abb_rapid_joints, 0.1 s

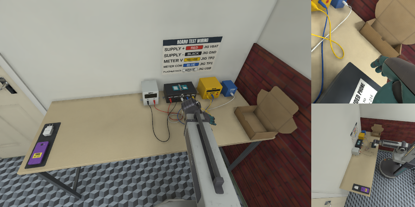R joints 1 82 29 -36 -77 85, 586 -109 91, -1 2 -100, 19 -98 -3, 93, tips 15 -34 107, 22 127 103, 4 128 106, -13 128 103, -31 121 81. Torso joints 688. Base. Head 0 46. Camera 34 171 849, 69 0 -72, 0 -100 0
MoveAbsJ [0.9,81.6,29.3,-35.8,-76.7,85.0], vmax, fine, tool0;
g_MoveTo 93.1;
Set_thumb [15.2,-33.5,107.4];
Set_index [21.5,126.6,102.7];
Set_middle [3.8,128.2,106.4];
Set_ring [-12.8,128.4,103.1];
Set_little [-31.0,121.1,80.7];
Set_torso [687.9];
Set_base [0.0,0.0,0.0];
Set_head [0.0,46.1];

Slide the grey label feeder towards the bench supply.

MoveAbsJ [1.6,79.9,32.3,-36.4,-74.9,85.7], vmax, fine, tool0;
Set_thumb [15.5,-33.3,107.6];
Set_index [21.4,127.0,103.2];
Set_middle [3.7,128.3,106.3];
Set_ring [-12.7,128.0,103.5];
Set_little [-30.7,121.1,80.4];
Set_head [-0.1,46.1];
